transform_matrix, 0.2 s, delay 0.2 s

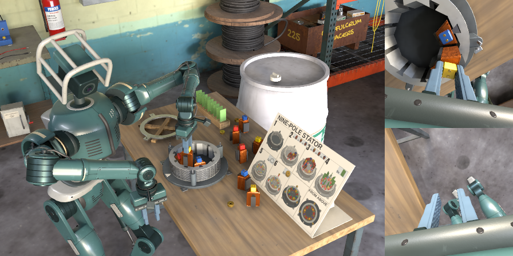R 442 -140 133, 0 0 -100, -52 -86 -1, 30. L 334 247 149, -1 0 -100, 18 -98 0, 22. Base. Camera 1164 -901 1130, -49 70 -53, 84 55 -5
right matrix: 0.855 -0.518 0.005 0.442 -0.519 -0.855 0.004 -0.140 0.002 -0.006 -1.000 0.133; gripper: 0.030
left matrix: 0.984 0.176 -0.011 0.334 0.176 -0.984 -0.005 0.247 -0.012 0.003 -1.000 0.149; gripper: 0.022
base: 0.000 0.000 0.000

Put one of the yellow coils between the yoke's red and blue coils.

right matrix: 0.855 -0.519 0.005 0.442 -0.519 -0.855 0.004 -0.140 0.002 -0.006 -1.000 0.133
left matrix: 0.984 0.176 -0.001 0.333 0.176 -0.984 -0.009 0.246 -0.003 0.008 -1.000 0.141; gripper: 0.000
